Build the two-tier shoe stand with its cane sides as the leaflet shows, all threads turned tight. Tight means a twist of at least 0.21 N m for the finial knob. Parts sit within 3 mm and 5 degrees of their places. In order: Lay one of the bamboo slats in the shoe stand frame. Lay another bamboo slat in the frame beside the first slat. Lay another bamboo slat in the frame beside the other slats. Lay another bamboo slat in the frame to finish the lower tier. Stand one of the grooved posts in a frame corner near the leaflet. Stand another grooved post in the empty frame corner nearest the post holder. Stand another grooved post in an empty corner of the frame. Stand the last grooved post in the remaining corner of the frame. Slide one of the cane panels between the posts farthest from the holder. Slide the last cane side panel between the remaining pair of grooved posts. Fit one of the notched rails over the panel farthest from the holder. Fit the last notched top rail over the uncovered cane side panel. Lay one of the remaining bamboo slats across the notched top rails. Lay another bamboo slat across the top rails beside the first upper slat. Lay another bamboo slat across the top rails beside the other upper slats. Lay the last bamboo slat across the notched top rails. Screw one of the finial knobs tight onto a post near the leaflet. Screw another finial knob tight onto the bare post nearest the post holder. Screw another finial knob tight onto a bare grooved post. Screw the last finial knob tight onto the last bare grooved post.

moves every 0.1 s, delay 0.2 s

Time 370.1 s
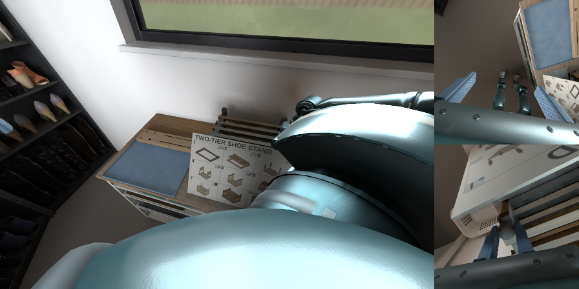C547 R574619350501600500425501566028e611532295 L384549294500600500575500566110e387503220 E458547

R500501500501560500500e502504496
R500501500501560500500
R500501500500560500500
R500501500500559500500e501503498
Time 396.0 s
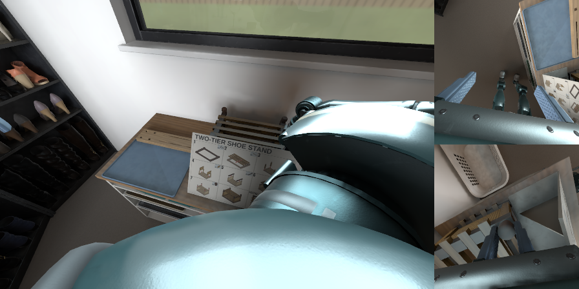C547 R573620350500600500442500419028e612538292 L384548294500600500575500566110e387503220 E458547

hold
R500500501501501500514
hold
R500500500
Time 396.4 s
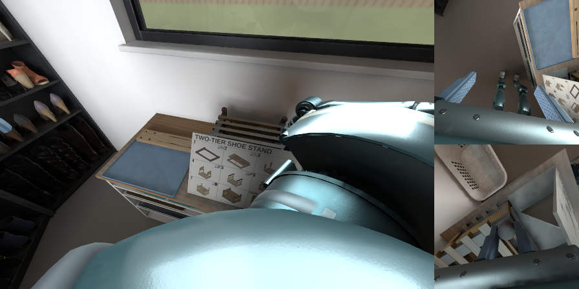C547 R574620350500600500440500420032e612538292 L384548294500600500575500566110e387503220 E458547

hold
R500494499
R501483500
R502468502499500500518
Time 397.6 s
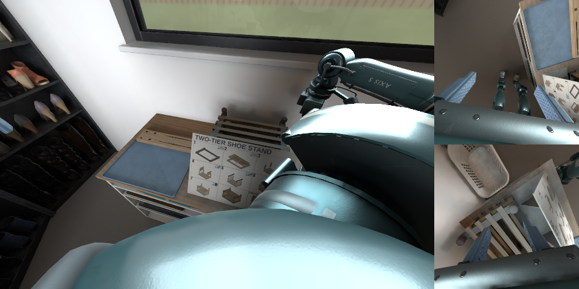C547 R577587354500600500440500420060e613537288 L384549294500600500575500566110e387503219 E458547

hold
hold
hold
hold
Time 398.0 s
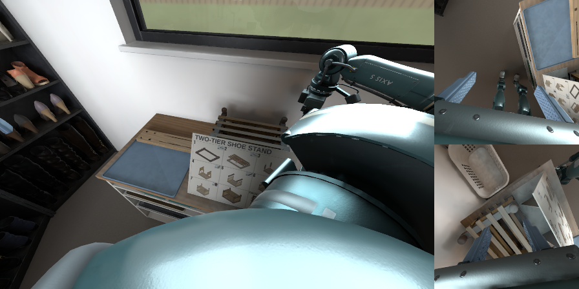C547 R577586354500600500440500420060e613537288 L384549294500600500575500566110e387503219 E458547

hold
hold
hold
hold
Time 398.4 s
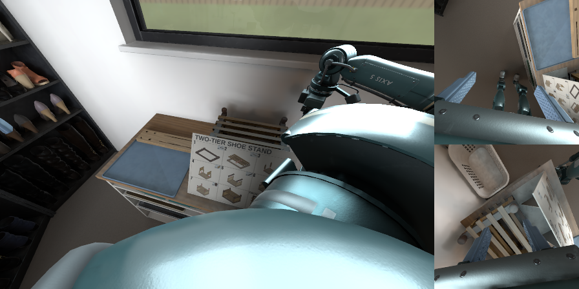C547 R577587354500600500440500420060e613537288 L384549294500600500575500566110e387503219 E458547

done
